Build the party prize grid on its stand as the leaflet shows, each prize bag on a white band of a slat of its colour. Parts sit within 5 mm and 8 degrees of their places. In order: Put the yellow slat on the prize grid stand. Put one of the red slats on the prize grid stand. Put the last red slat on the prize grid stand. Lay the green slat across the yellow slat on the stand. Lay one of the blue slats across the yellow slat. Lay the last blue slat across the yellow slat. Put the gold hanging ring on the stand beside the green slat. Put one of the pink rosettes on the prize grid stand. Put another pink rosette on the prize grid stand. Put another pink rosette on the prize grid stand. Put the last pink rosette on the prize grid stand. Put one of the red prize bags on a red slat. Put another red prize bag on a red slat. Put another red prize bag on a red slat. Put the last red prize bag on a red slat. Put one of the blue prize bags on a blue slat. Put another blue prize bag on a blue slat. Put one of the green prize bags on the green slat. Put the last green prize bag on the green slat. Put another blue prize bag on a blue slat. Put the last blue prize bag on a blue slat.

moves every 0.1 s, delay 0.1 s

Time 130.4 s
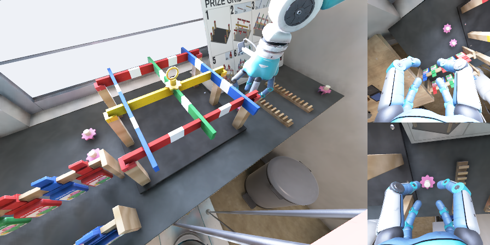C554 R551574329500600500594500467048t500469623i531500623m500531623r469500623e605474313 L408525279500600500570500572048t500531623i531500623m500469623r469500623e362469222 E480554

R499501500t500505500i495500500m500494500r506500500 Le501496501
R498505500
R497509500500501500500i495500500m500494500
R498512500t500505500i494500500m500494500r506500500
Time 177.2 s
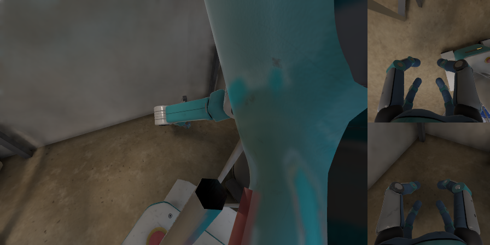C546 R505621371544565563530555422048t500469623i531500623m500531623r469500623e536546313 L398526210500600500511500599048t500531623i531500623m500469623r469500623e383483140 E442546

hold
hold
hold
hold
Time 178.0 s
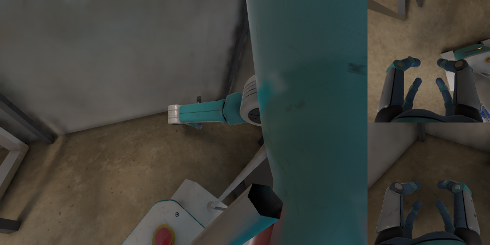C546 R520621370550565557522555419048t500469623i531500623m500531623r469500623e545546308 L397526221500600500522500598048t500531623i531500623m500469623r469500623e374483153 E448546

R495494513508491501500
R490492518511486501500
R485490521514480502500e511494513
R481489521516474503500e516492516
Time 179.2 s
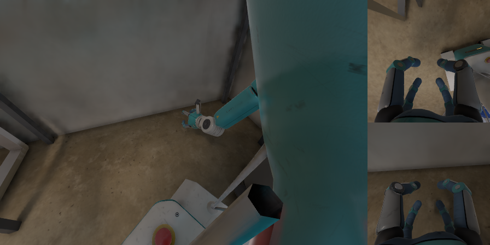C546 R507626373452551571571570498048t500469623i531500623m500531623r469500623e565533326 L397526221500600500522500598048t500531623i531500623m500469623r469500623e374484153 E448546

R584528474482474473500
R590519481484480472500
R589510487487485473500
R578502493490489477500
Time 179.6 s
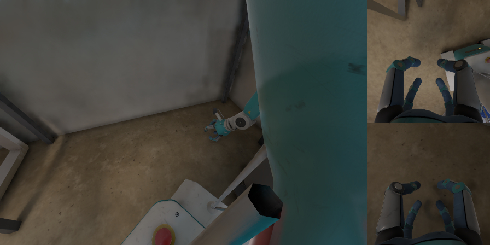C546 R542639360456583534590540516048t500469623i531500623m500531623r469500623e574522334 L397526221500600500522500598048t500531623i531500623m500469623r469500623e374483153 E448546

R561497497493493482500
R539496499496496488500
R517497500498498494500
hold
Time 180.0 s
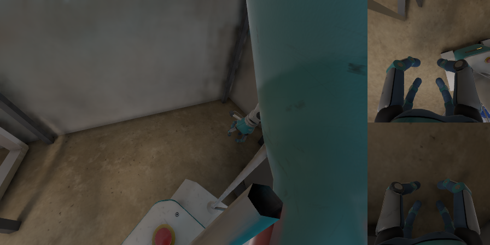C546 R570639358478596520596517524048t500469623i531500623m500531623r469500623e578516338 L397526221500600500522500598048t500531623i531500623m500469623r469500623e374483153 E448546

R499499500
hold
hold
R500500499
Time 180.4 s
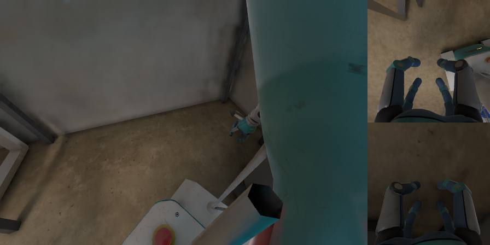C546 R571639358480596519596515525048t500469623i531500623m500531623r469500623e578515338 L397526221500600500522500598048t500531623i531500623m500469623r469500623e374483153 E448546

R501502495498500499500
R503504489496500498500
R506506483494500497500
R509507480492500495500e487506504
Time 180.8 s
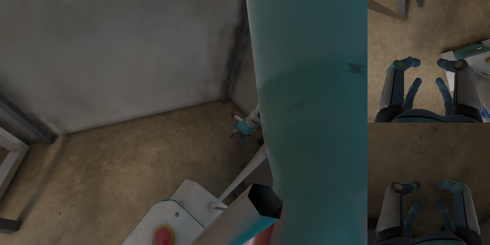C546 R572640356481597516596514525048t500469623i531500623m500531623r469500623e577516338 L397526221500600500522500598048t500531623i531500623m500469623r469500623e374484153 E448546

R512507480491500493500e483506507
R514506482491500492500e483506506
R515504485492499492500e484506505
R515501491494499493500e485504505
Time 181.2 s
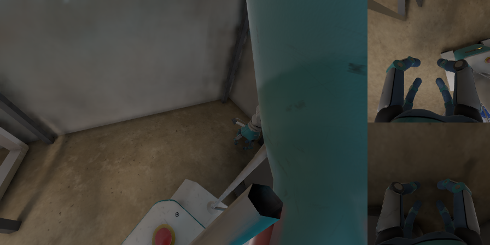C546 R577644347490599504597509523048t500469623i531500623m500531623r469500623e571519340 L397526221500600500522500598048t500531623i531500623m500469623r469500623e374484153 E448546

R513499495496499493500e488503505
R510498499498499494500
R506498500499500497500
R503499499499500499500
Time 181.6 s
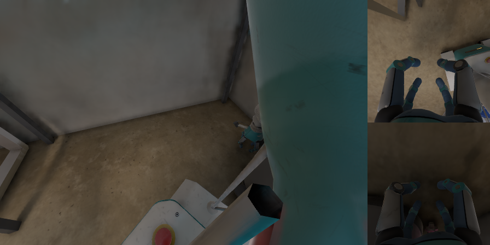C546 R582644345500600497597501525048t500469623i531500623m500531623r469500623e566520342 L397526221500600500522500598048t500531623i531500623m500469623r469500623e374484153 E448546

hold
R499499500
hold
hold
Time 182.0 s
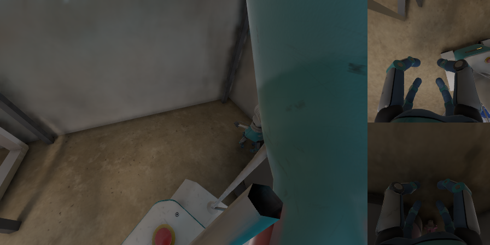C546 R583644344501600497597500525048t500469623i531500623m500531623r469500623e565520342 L397526221500600500522500598048t500531623i531500623m500469623r469500623e374484153 E448546

R500498499500504500500
R499498497500512500500e497500501
R500498496500522499500e494501502
R500497495500530499500e492501504
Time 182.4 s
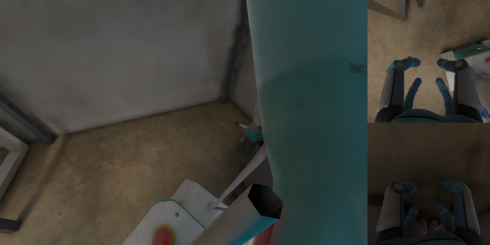C546 R583644344501600496599500513048t500469623i531500623m500531623r469500623e565520343 L397526221500600500522500598048t500531623i531500623m500469623r469500623e374484153 E448546

R502496497501534499500e491500505
R504495499502533498500e491500504
R504495501503527498500e492500503
R504496501502517499500e495500502
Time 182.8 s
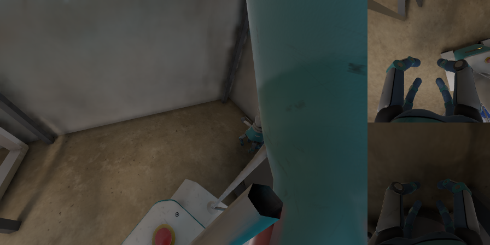C546 R584643343502600498594498465048t500469623i531500623m500531623r469500623e561520345 L397526221500600500522500598048t500531623i531500623m500469623r469500623e374484153 E448546

R502498501501508499500
hold
hold
hold
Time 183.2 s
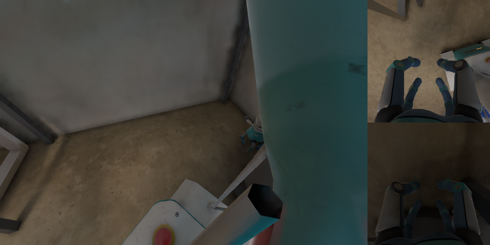C546 R585642343503600499589497455048t500469623i531500623m500531623r469500623e560520345 L397526221500600500522500598048t500531623i531500623m500469623r469500623e374484153 E448546

Rt500506502i496500501m500509501r504500501
Rm500510501
Rt500506502i496500501m500510501r504500501
Rt500506501i496500501m500510500r504500501
Rt500508500i496500501m500510500r504500501
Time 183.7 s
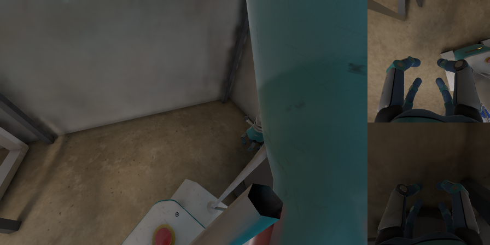C546 R585642343503600499589497455052t500475625i528500624m500541624r473500624e560520345 L397526221500600500522500598048t500531623i531500623m500469623r469500623e374484153 E448546

Rt500509499i496500501m500510500r504500501
Rt500510498i496500501m500510500r504500501
Rt500508498i496500501m500510499r504500501
Ri495500500m500510498r505500500
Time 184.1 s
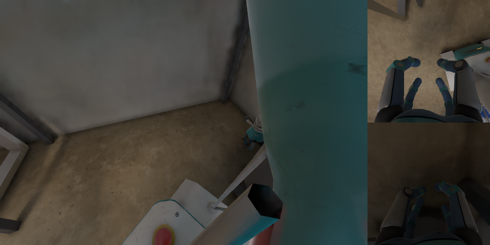C546 R585642343503600499589497455052t500487624i523500625m500552624r477500625e560520345 L397526221500600500522500598048t500531623i531500623m500469623r469500623e374484153 E448546

Ri494500499m500510498r506500499
Ri494500499m500510498r507500499
Ri494500499m500510498r507500499
Ri494500498m500497502r506500498
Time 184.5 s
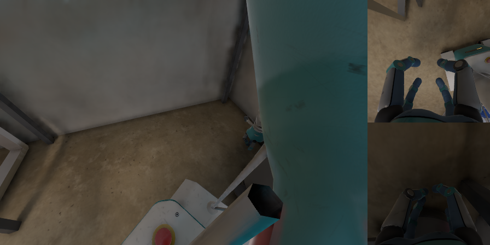C546 R585642343503600499589497455061t500490623i517500625m500564622r483500625e560520345 L397526221500600500522500598048t500531623i531500623m500469623r469500623e374484153 E448546

Ri494500498m500505499r506500498
Rm500510496r504500499
Rm500510497
Rm500510496
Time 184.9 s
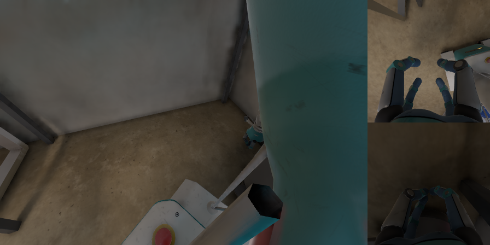C546 R585642343503600499589497455068t500490623i511500623m500571621r490500623e560520345 L397526221500600500522500598048t500531623i531500623m500469623r469500623e374484153 E448546

Ri499500500m500510495
Rm500510495
Rm500509495
Rm500507496
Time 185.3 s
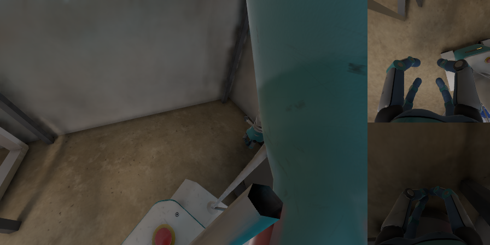C546 R585642343503600499589497455079t500490623i510500623m500582616r490500623e560520345 L397526221500600500522500598048t500531623i531500623m500469623r469500623e374484153 E448546

Rm500505497
Rm500504498
hold
Rm500503498
Rm500503498
R502499499
R504500498500500499500
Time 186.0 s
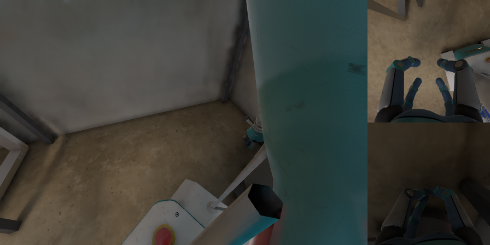C546 R585642343503600499589497455086t500490623i510500623m500590612r490500623e560520345 L397526221500600500522500598048t500531623i531500623m500469623r469500623e374484153 E448546

R505500498499500499500m500503498
R505500498499500499500
R505500498m500503498
R505500497500500499500m500503498
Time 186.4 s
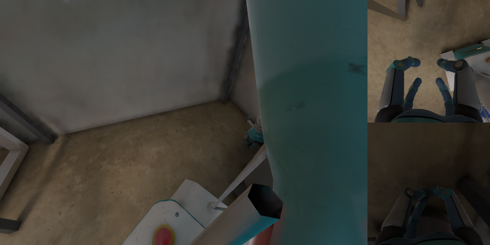C546 R587643343504600498589495455088t500490623i510500623m500592611r490500623e560520345 L397526221500600500522500598048t500531623i531500623m500469623r469500623e374484153 E448546

R504500497499500498500
R504501498m500503498
R504501498m500503498
R505500498500500499500m500503498
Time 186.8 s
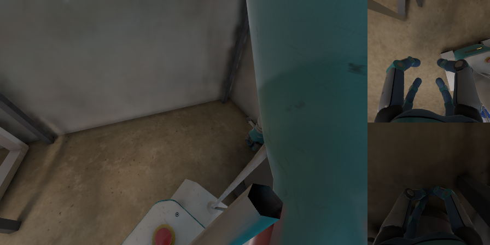C546 R588643342506600497589493455091t500490623i510500623m500594609r490500623e560521343 L397526221500600500522500598048t500531623i531500623m500469623r469500623e374484153 E448546

R504499498499500498500m500503498
R505500498e505500497
R505500498
R505500498500500499500
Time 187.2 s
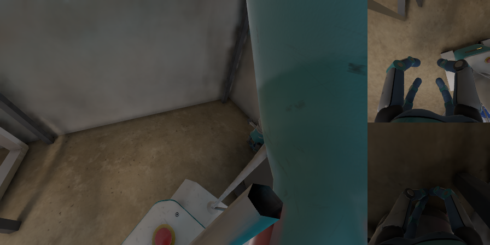C546 R590644340508600496589491455095t500490623i510500623m500599606r490500623e562522342 L397526221500600500522500598048t500531623i531500623m500469623r469500623e374484153 E448546

R502500499m500500499
R501499500m500501499
Rm500500499
Rm500499500
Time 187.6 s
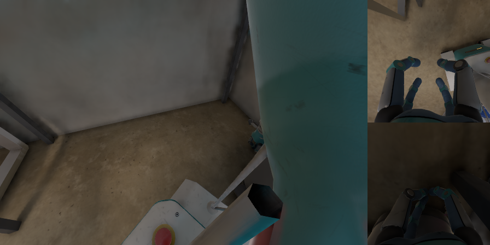C546 R592644340509600496589490455095t500490623i510500623m500598606r490500623e562522342 L397526221500600500522500598048t500531623i531500623m500469623r469500623e374484153 E448546

Rm500499501
R500501500
R500503500
R499504500
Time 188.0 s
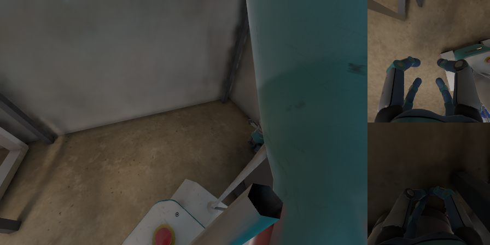C546 R592645340509600496589490455095t500490623i510500623m500598607r490500623e562523341 L397526221500600500522500598048t500531623i531500623m500469623r469500623e374484153 E448546

R498503501
R497501502
R496500502
R494500502
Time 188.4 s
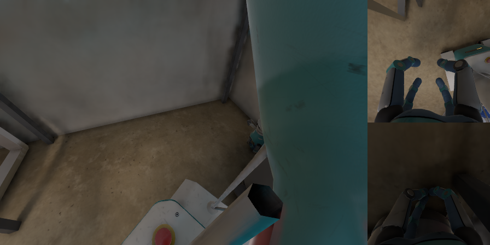C546 R591646341509600496589490455095t500490623i510500623m500599606r490500623e561525340 L397526221500600500522500598048t500531623i531500623m500469623r469500623e374484153 E448546

R494499502m500498501
R494499502
R495499502m500497502
R495500502
